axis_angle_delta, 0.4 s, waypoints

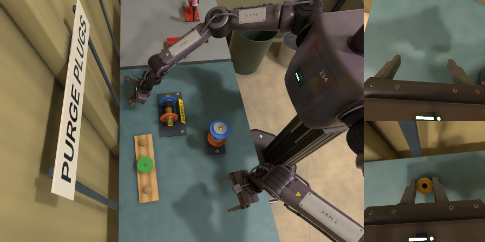R 742 -266 819, 54 -4 -84, -6 -100 0, 31. L 414 260 914, 50 5 -87, 10 -100 0, 95. Base. Camera 615 379 1819, -9 -44 -89, -99 16 1

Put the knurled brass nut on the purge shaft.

right position: -8.0 6.1 9.1; rotation: 0.00 -0.02 1.00 11.0; gripper: 0.0
base: 0.0 0.0 0.0
